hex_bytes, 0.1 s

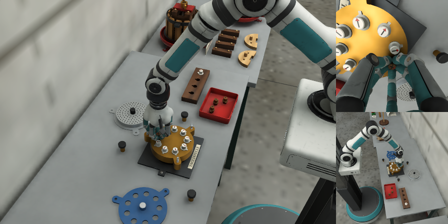R -21 932 851, 0 100 0, -71 0 71, 13, tips 0 -14 147, 14 -5 147, 9 12 147, -9 12 146, -13 -4 147. Base. Camera 1010, 1 69 72, 100 -2 0

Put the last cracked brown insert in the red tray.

800800800800800800FFF8008197EF7DE80C7E47EA7DD7E08167E17E582280C7DF800800800
